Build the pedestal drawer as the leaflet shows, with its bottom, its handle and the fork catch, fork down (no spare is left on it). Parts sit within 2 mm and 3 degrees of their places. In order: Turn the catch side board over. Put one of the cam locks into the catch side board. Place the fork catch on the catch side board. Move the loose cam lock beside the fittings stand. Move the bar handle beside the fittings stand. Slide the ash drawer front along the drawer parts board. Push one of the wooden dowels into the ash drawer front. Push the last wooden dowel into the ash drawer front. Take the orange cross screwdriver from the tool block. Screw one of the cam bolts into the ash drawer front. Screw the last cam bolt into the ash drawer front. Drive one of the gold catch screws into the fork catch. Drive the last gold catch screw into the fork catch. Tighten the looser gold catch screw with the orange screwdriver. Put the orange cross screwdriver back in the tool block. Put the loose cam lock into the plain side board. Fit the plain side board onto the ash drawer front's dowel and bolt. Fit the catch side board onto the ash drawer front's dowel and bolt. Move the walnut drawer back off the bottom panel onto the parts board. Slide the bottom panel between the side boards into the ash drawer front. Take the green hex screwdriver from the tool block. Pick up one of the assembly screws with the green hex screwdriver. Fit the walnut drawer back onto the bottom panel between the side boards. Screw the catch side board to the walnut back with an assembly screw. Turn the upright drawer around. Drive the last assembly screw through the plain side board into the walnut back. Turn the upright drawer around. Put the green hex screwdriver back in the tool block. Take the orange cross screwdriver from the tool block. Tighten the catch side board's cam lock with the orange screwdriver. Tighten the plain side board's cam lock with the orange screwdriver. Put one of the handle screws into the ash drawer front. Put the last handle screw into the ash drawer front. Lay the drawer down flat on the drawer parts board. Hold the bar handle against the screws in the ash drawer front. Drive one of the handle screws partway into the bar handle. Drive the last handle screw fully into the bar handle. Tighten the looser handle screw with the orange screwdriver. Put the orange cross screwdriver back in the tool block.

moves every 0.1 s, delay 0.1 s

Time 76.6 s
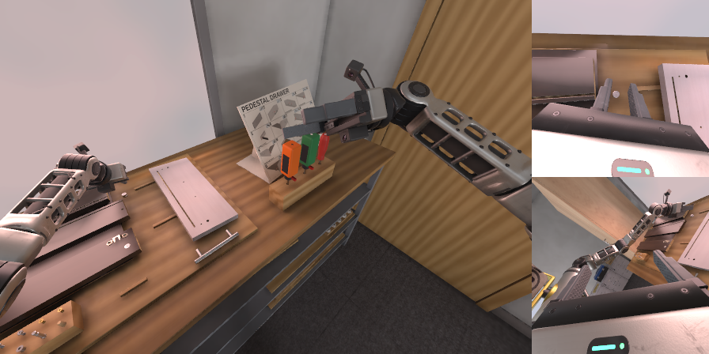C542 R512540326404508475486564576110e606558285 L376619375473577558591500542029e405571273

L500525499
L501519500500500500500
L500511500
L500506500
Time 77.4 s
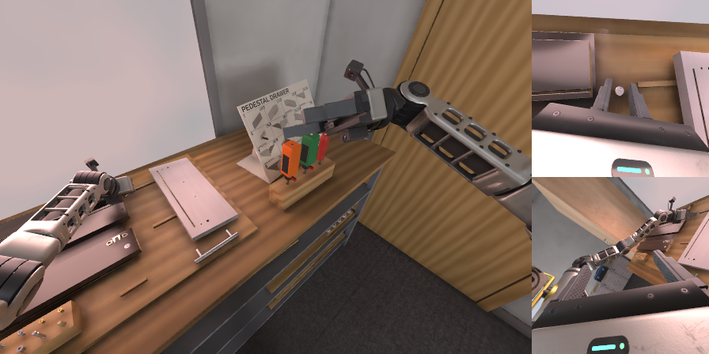C542 R512540326404508475486564576110e606558285 L376630375472576558590500543029e409573274

hold
hold
hold
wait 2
L500492500
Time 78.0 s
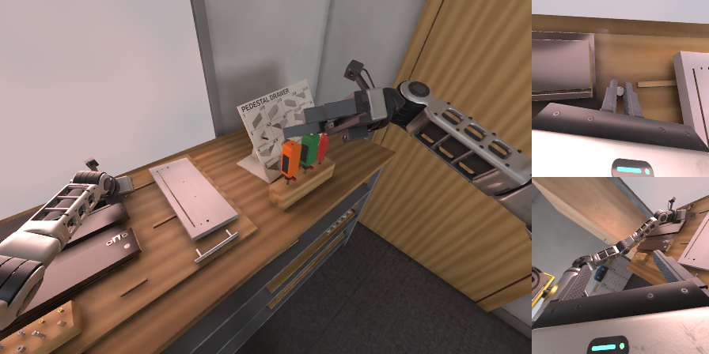C542 R512540326404508475486564576110e606558285 L376630375472576558590500543012e409573274

L500483499
L501473496
L503468492e482499485
L507474481
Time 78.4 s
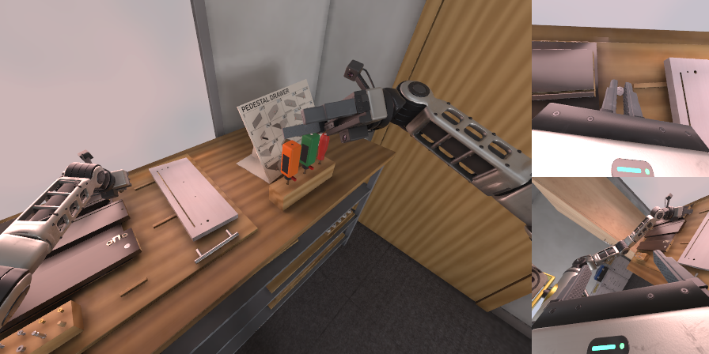C542 R512540326404508475485564576110e606558285 L377619373472576559590500543012e404573270

L512486468
L516495458
L518500453
L519502452
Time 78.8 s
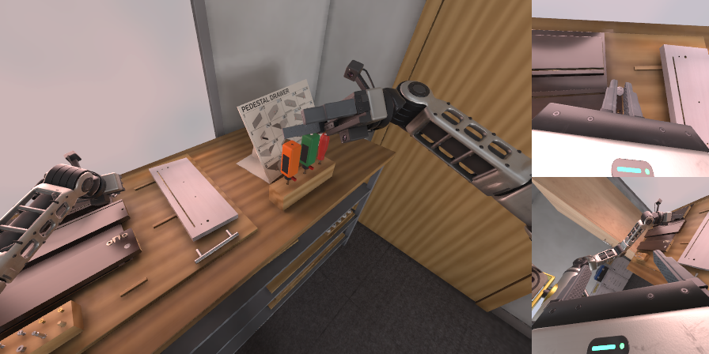C542 R512540326404508475485564576110e606558285 L383615359472576559590500543012e397577257

L519502452
L519502452
L518503451
L518503451e487491460
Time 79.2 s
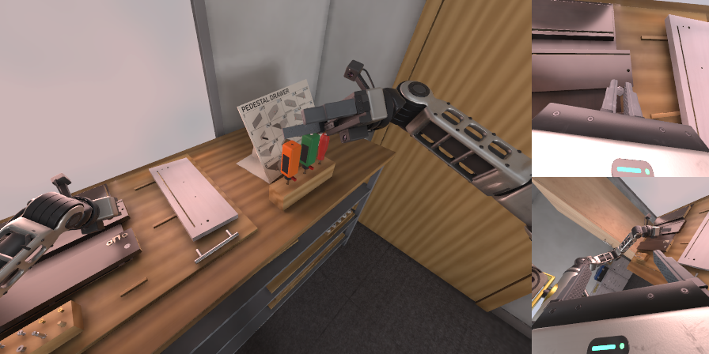C542 R512540326404508475485564576110e606558285 L391615337472576559591500543012e390579237

L518502452e488487462
L518502452e490486463
L518502452e492485464
L518502452
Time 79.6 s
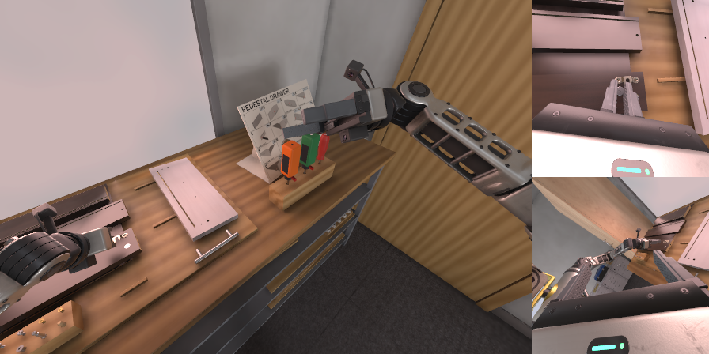C542 R512540326404508475485564576110e606558285 L400616313472576559591500542012e384572216

L518502452
L518503453
L517506455
L514514464e508495472
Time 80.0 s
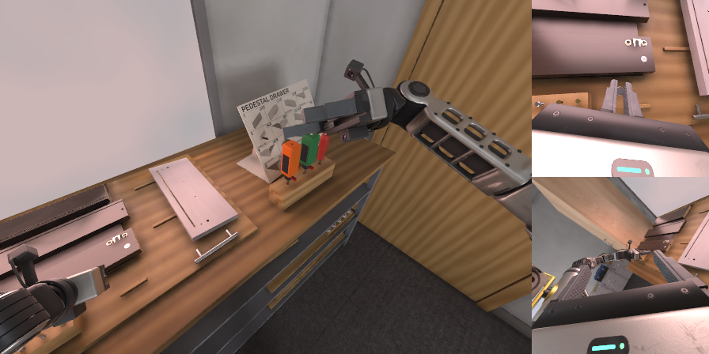C542 R512540326404508475485564576110e606558285 L408617295472576559591500542012e384567205

L509522476e510502480
L504526488e511508488
L502524496e509511494
L501516500
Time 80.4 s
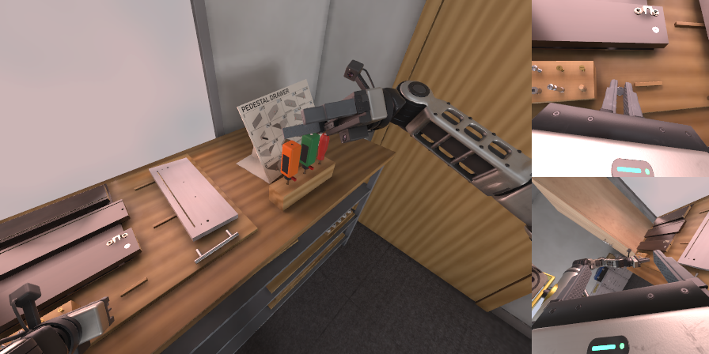C542 R512540326404508475485564576110e606558285 L411627286472576559590500543012e389569195

L500508500
hold
L500501500500500500524
hold
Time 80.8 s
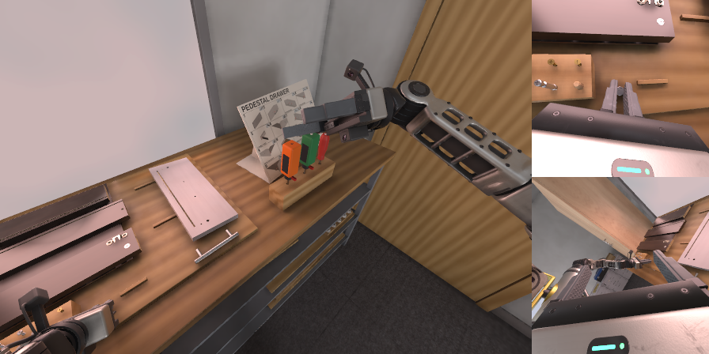C542 R512540326404508475486564576110e606558285 L411629286472576559590500543012e389570194

hold
hold
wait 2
L500492500
L500483500
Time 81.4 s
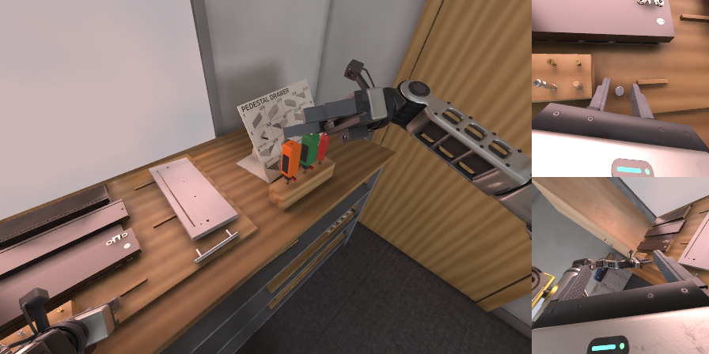C542 R512540326404508475486564576110e606558285 L411629286472576559590500543036e390570194

L500473503499500500500
L501467508498501499500e484484516
L503472520495503496500
L504482531491504494500
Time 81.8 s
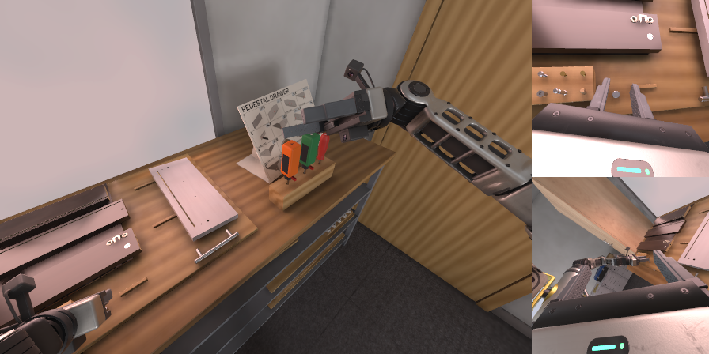C542 R512540326404508475485564576110e606558285 L411619288473577558591500542036e385565198

L505489538490506494500e499520542
L507493541490508493488e507526542
L508495541490510492500e507520546
L508494542491512493500
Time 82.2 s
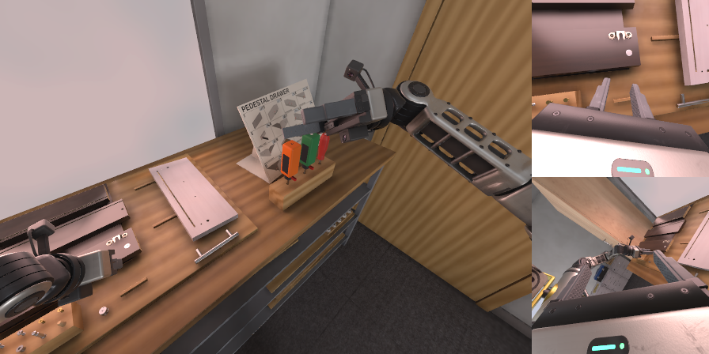C542 R512540326404508475486564576110e606558285 L414613303485587548594497534027e383571216

L508494541492514493500
L507493540492515494500
L507493538493516495500
L508494535495516496500
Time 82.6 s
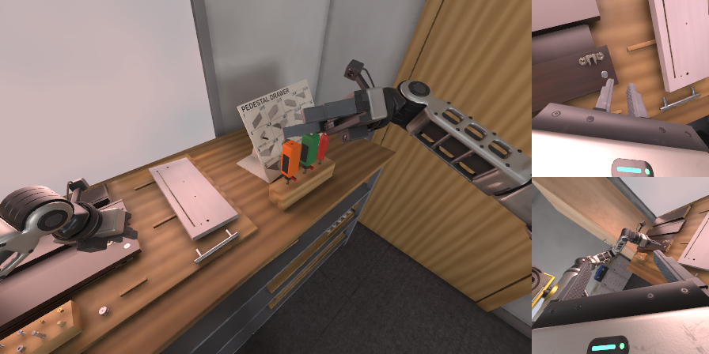C542 R512540326404508475486564576110e606558285 L417611321503593536598491515024e387575237

L512496527496516497500
L517498518496516498500
L524501507496517499500
L530504498496517500500
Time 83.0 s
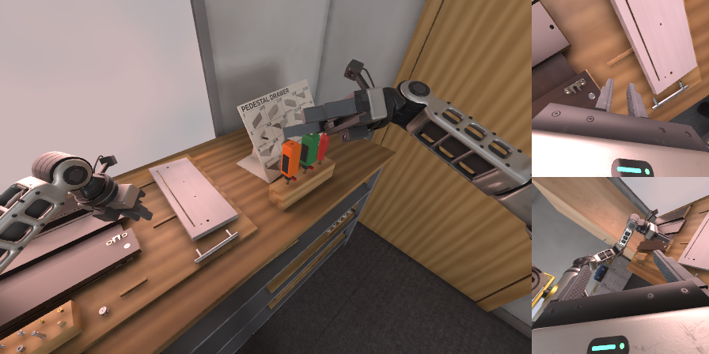C542 R512540326404508475486564576110e606558285 L422609333516595526599486492024e392575252

L533505494497517501500
L533505493497517502500
L532504493497516503500
L532505493497516504500
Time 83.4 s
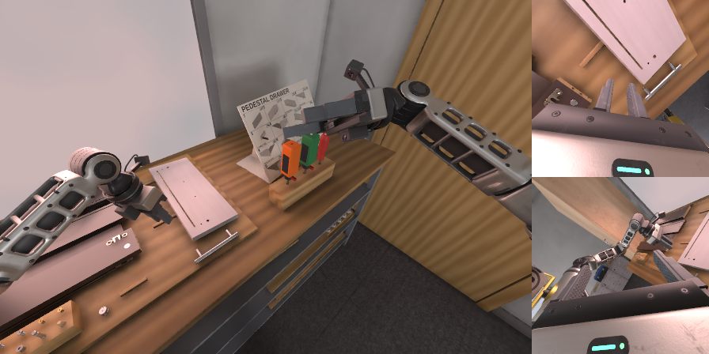C542 R512540326404508475486564576110e606558285 L438611331520597515592487464024e399577260

L532505493497516505500
L532505493497516506500
L532505494498516506500
L533505493498515507500
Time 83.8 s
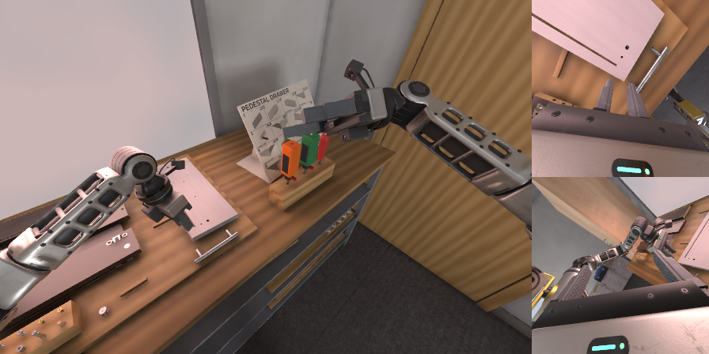C542 R512540326404508475486564576110e606558285 L450613328515599507583491445024e404577266

L532505493497514508500
L531505494498513508500
L524504496499510507500
L515502497499507505500e511495511
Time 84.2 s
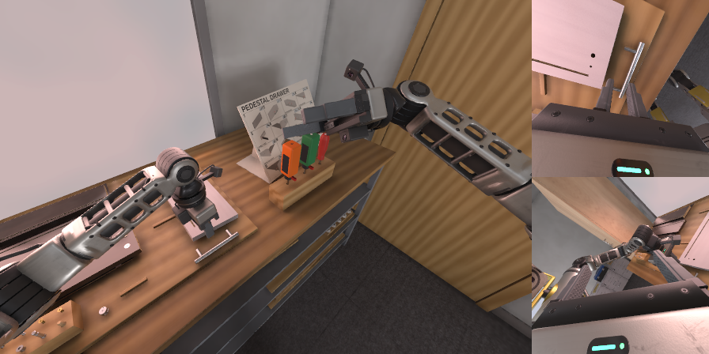C542 R512540326404508475486564576110e606558285 L466616325503600501568499427024e416578275

L507501498e503495506
hold
hold
L500500501500500500500
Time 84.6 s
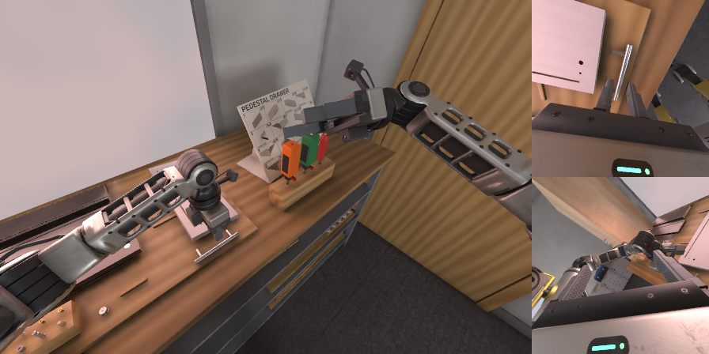C542 R512540326404508475486564576110e606558285 L469616324500600500565500424024e417577276

hold
L500500500
L500505499
L500513498
